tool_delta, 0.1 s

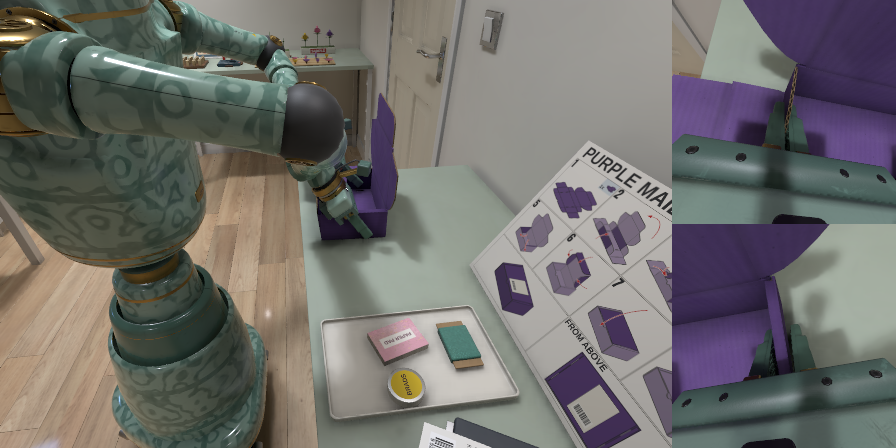R 60 482 661, 57 82 -1, 9 -7 -99, 18. L 53 475 872, 68 73 4, 5 0 -100, 2. Base. Camera 505, -1 58 82, 100 1 0

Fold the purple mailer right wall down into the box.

R494501511497502500499 L497504502498499501498 B500500500
